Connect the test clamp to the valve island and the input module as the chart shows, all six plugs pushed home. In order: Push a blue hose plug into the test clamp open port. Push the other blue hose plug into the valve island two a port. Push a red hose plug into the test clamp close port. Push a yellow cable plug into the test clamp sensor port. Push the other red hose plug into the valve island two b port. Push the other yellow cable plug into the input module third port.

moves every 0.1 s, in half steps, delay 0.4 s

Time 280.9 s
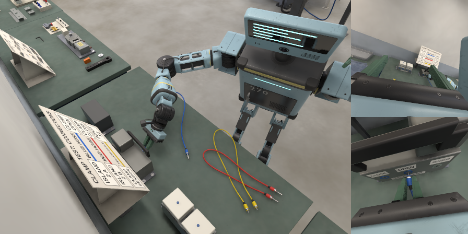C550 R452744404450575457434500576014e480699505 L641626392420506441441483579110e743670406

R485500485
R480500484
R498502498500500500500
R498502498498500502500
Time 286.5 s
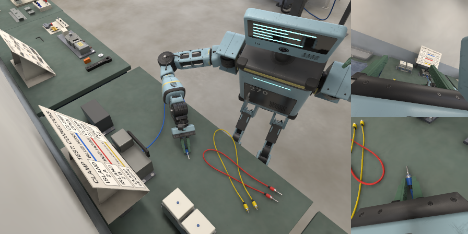C550 R504755406515571431402500479014e481701519 L641626392420506441441483579110e743670406

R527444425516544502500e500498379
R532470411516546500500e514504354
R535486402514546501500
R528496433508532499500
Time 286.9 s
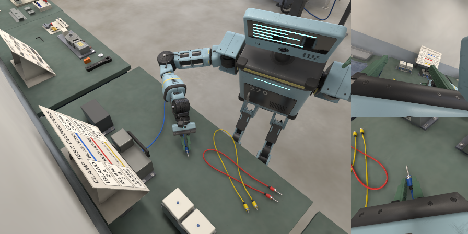C550 R505744402506574433400500491015e480698511 L640626392420506441441484579110e743670406

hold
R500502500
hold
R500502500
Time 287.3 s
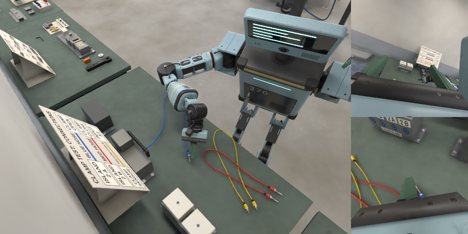C550 R513738383486581443403500524000e484699482 L640627392420506441441483579110e743670406

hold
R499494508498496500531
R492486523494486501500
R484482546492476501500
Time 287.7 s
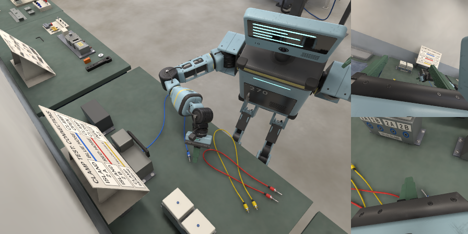C550 R513738382485581443404500526000e484699482 L640626392420506441441483579110e743670406

R478488568488468501500
R476496581486462501500
R476506585486460499500
R480518568488466499500
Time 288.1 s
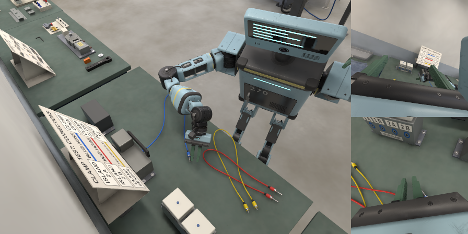C550 R512736385488579440402500519029e482698490 L641626392420506441441483579110e743670406

R488530541492478499500
R496528517496488498500
R498516504
hold
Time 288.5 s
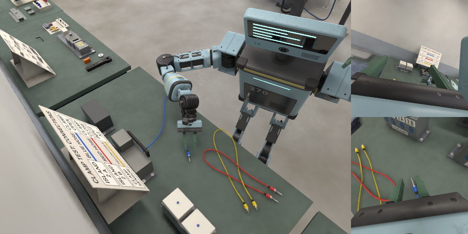C550 R507736403505573432400500492031e480696517 L640626392419506441441483579110e743670406

hold
hold
R503522488
R504544480
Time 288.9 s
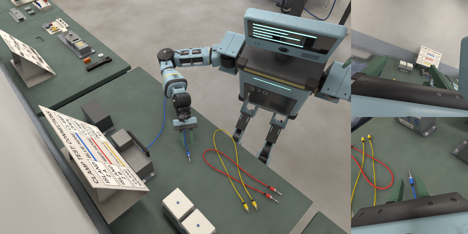C550 R506741406511571430401500484031e481697521 L641626392420506441441483579110e743670406

R504556480
R501554488e500516484
R500544496
R500526498
R500514500
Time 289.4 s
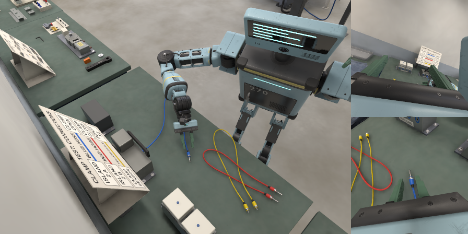C550 R506747403511571430401500484031e481701517 L641626392420506441441483579110e743670406

hold
hold
R500500500500500502469
hold
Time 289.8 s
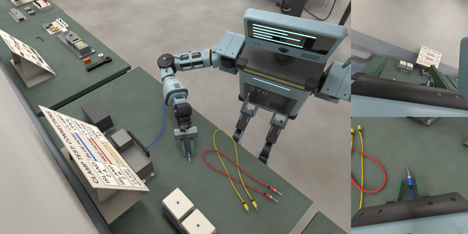C550 R506755402511571430401500484031e481703515 L641626392420506441441483579110e743670406

R500500500500500500500
hold
hold
hold
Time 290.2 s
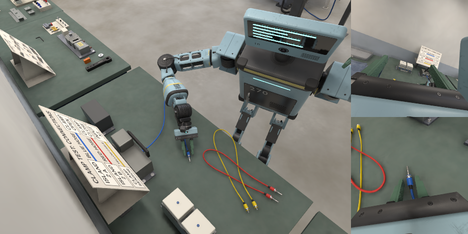C550 R506755402510571430401499484015e481703515 L641626392420506441441483579110e743670406

R500472498502506500500
R501444492504512500500
R511428467510526501500
R522428438516540502500
R530448413518548500500e514494352
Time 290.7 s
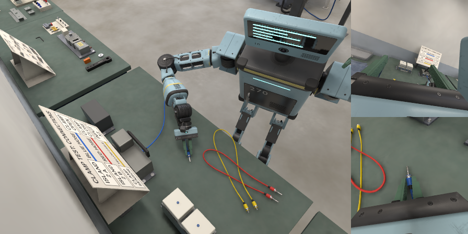C550 R506755402510571430401500485014e481702515 L640626392420506441441483579110e743670406

R536474398518550498500e532496334
R542490391510550499500e550502336
R544496389502550502500e566504347
R539498388494550505500e579506362
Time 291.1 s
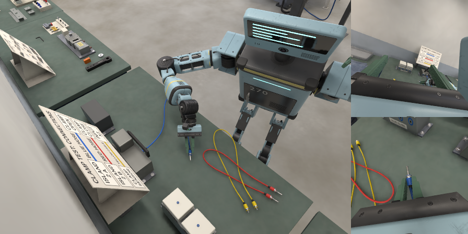C550 R510740393495577436400500508014e481700495 L640626392420506441441483579110e743670406

R535502388487548507500e590506375
R522510395485544510500e592506395
R507518403487540511500e594506411
R490524421491532509500
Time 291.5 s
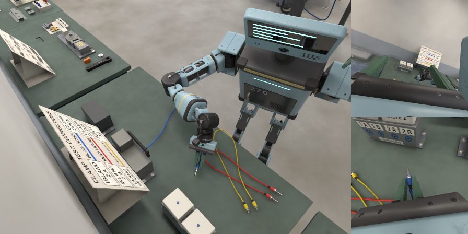C550 R518738370474581447410500544014e495701462 L640627392420506441441483579110e743670406

R478530444494522505500
R475526466496512502500
hold
hold
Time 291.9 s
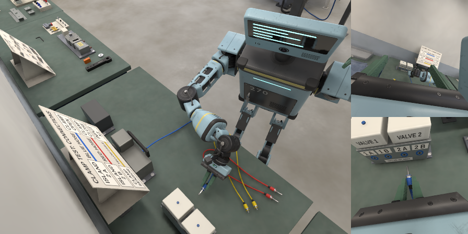C550 R522740348453574452429499570014e514702442 L641627392420506441441483579110e743670406

hold
hold
R496502498
R494502499
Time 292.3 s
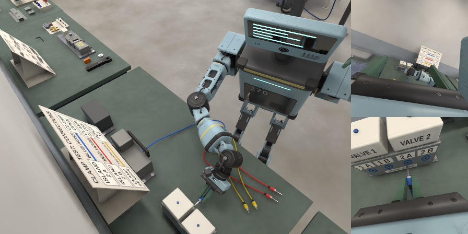C550 R519744342448572455434500576014e519703440 L640626392420506441441483579110e743670406

R492500499500498500500
R492500499
R492500499
R494500497
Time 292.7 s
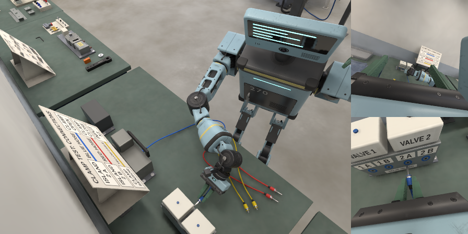C550 R518744342448572455434500575014e519703440 L640626392420506441441483579110e743670406

R493500495
R493500495
R491500495
R491500493
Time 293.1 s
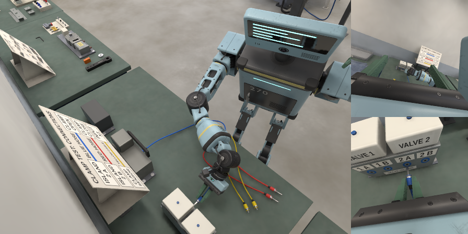C550 R516744341448572454434500575014e518703440 L640626392420506441441483579110e743670406

R491500491
R493500491
R493500493
R493500493
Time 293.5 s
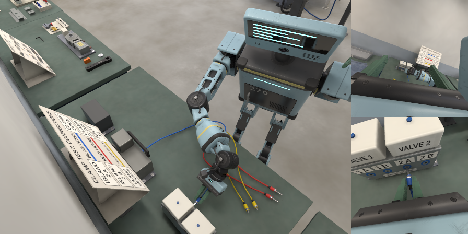C550 R514744340448572454434500575014e519703439 L641626392420506441441483579110e743670406

R489500491
R489500489
R489500489
R489500489
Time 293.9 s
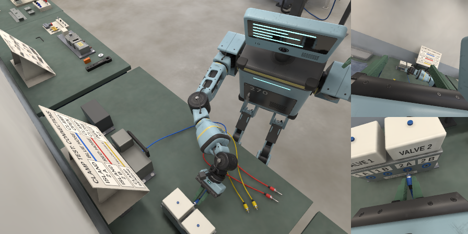C550 R513744339448572455434500575014e520703439 L641626392420506441441483579110e743670406

R487500487
R485502485
R482502484
R483500486
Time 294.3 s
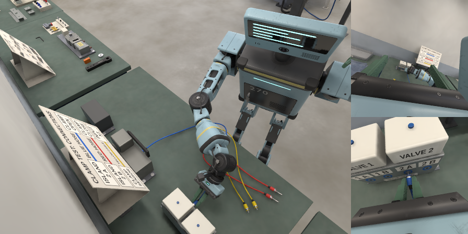C550 R512744338448573455434500575014e521703438 L641626392420506441441483579110e743670406

R485500485
R485500485
R480500484
R498504496500500500500
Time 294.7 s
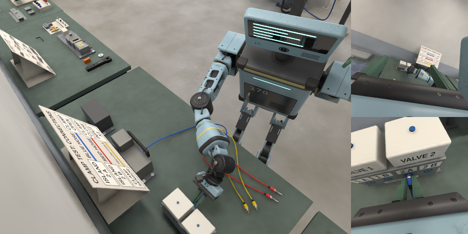C550 R510744336448573455434500575014e523702437 L641626392420506441441483579110e743670406

R498502498498500502500
hold
hold
hold
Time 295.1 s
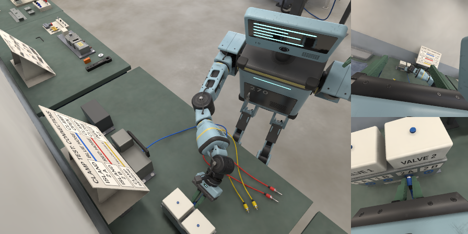C550 R510744336449574456434499575014e523702436 L641626392420506441441483579110e743670406

hold
R500500498496498500500
R502500500
hold
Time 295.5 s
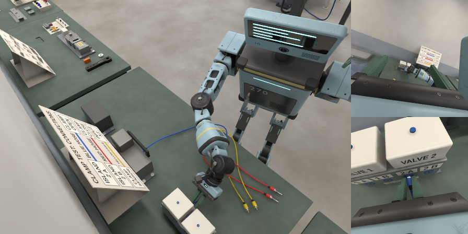C550 R510745336448573455434499575014e523702437 L641626392420506441441483579110e743670406

hold
hold
hold
R502500502500500502517
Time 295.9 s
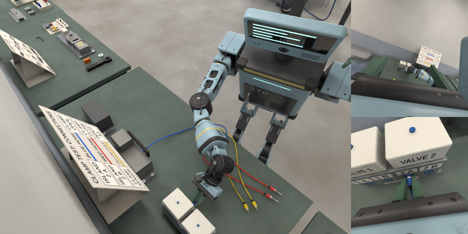C550 R510745336449572454433500575014e522703437 L640626392420506441441483579110e743670406

hold
R500498500500500500500
hold
R504486504500498500500
R513464509498496500500
R529446513496482502500
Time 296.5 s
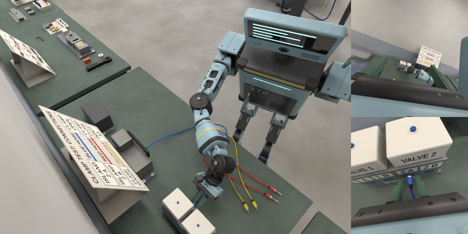C550 R510744336448572454433500575031e522703437 L641626392420506441441483579110e743670406

R552444517496462504500
R570456519495450507500e445490537
R582470518491446507500e451496537
R590486517490446505500e463506534
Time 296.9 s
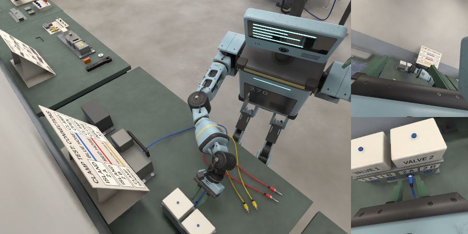C550 R514737337451571450429500570031e517701440 L641626392420506441441483579110e743670406

R594496517490446503500e471514531
R596502519492444501500e476514526
R598508521494444501500e482510520
R598506521498444500500
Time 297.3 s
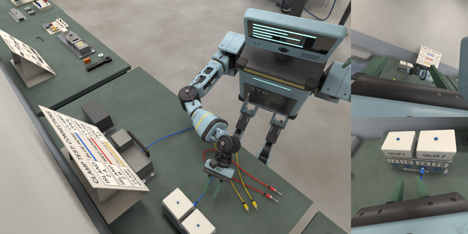C550 R531730342471565430407499538031e507700447 L640626392420506441441483579110e743670406

R601508524504444500500
R597508525508444499500
R597508527510444501500
R593510527512446503500e516478480
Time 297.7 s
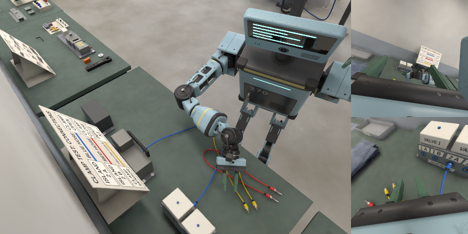C550 R552731346502562421400499497031e504702451 L640626392420506441441483579110e743670406

R593512529513446505500e524478474
R591514529511446505500
R591522531511444505500
R575526525507452505500
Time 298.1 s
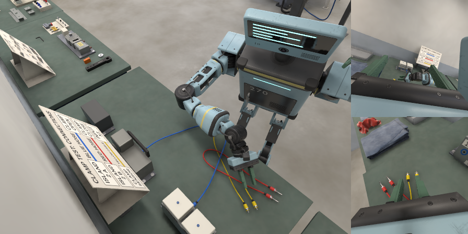C550 R573733352532567433410499457031e505699449 L640626392420506441441483579110e743670406

R548532517504466504500
R523528510502482502500
R508514503500492500500
hold
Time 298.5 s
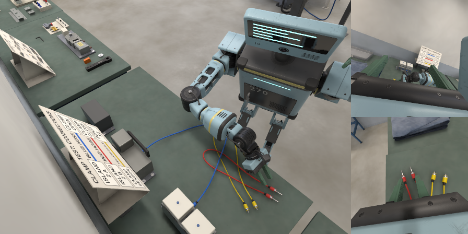C550 R592737358551573454433500426031e513699443 L641626392420506441441483579110e743670406

hold
hold
R509520491500502500500
R519542484
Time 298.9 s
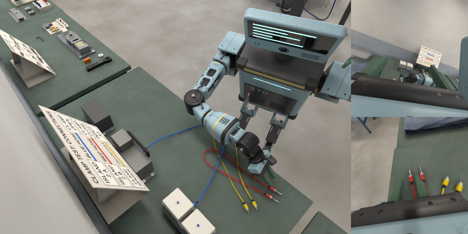C550 R595741359554573459440500420031e515702442 L640626392420506441441483579110e743670406

R519554486
R513554491500502500500
R506544495e510516499
R502530500
R498512500
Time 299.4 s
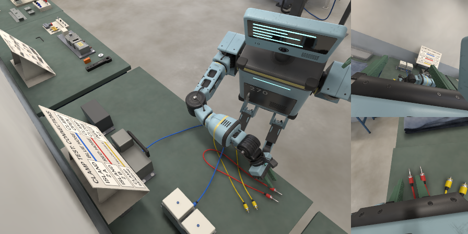C550 R598746357554573459439500421031e519706440 L640626392420506441441483579110e743670406

R500504500
hold
R500500500500500500469
hold
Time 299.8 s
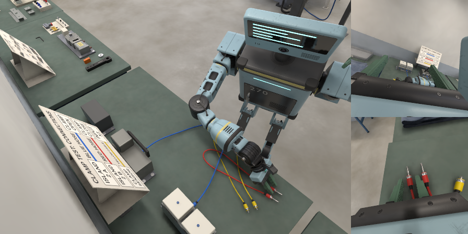C550 R599755356554574458439500421031e520709440 L640626392420506441441483579110e743670406

hold
hold
hold
hold
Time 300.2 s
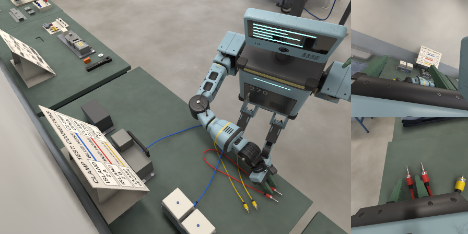C550 R599755356553573458439500421016e520709440 L640626392420506441441483579110e743670406

R498472498500504500500
R492442501500510500500
R467418509500524502500
R439414518500538502500
R414422528500544500500e434446541
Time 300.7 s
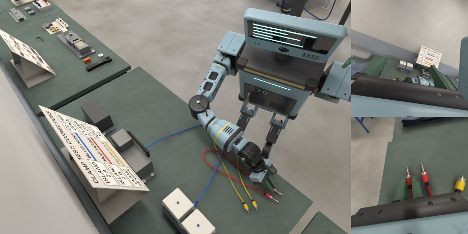C550 R599755356553574458438500421013e520708440 L640626392420506441441483579110e743670406

R399442536500544500500e429458553
R389458539500544500500e432472561
R385466541502544500500e438480564
R386468543502544500500e442480568
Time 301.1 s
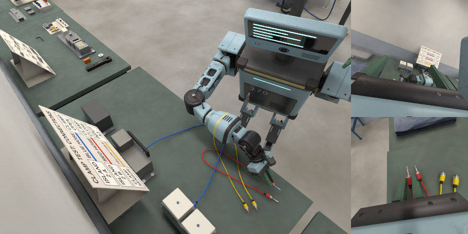C550 R590737359543574448423499436013e509697445 L641626392420506441441483579110e743670406

R384474545502544500500e450482567
R382480546500544502500e456486569
R382488546500544502500e461492570
R382498548502544500500e465496572
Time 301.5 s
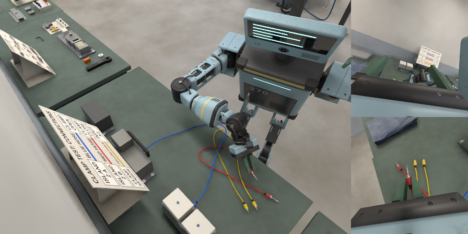C550 R565728368524574437406500465013e495692460 L640626392420506441441483579110e743670406

R382508548502544500500e471502569
R384516547500544502500e475506569
R384526549500544500500e480510566
R384530549502546500500e484510562
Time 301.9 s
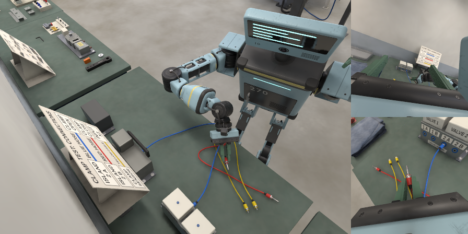C550 R539724378501574432400500498013e486690476 L641626392420506441441483579110e743670406

R386532549502544500500e487508557
R386534545500544502500
R385538541500544502500
R386544529500544500500
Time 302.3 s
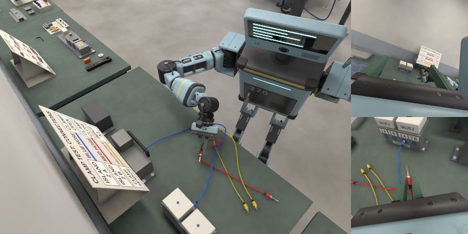C550 R513728389479574436405500531013e481691490 L641626392420506441441483579110e743670406

R391548515500542500500
R417544496500530502500e503512488
R448534483500516502500
R476518484
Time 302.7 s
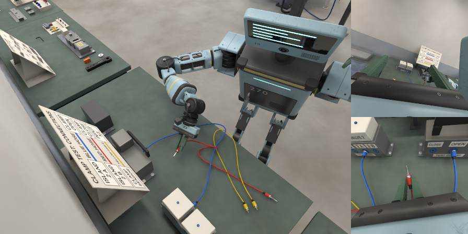C550 R488736398459574447421500561013e480695500 L641626392420506441441483579110e743670406

hold
R500500500500500500500
hold
hold
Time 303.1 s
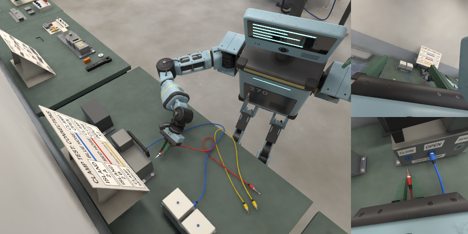C550 R472745397450574456434500575013e481697497 L640626392420506441441483579110e743670406

hold
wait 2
R496498498
R492498499
R492500499
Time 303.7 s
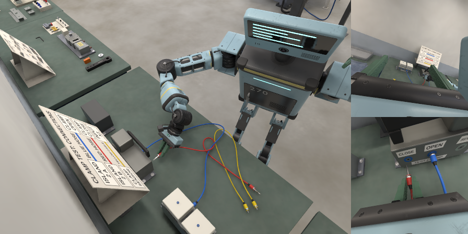C550 R472745396450574456434500575013e481697496 L641626392420506441441483579110e743670406

R492500499
R492500499
R492498497
R492498497
R494500497
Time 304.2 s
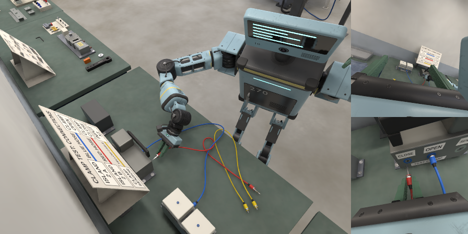C550 R470745396450574456434500575013e481697497 L640626392420506441441483579110e743670406

R493500495
R493500493
R491500493
R491500493
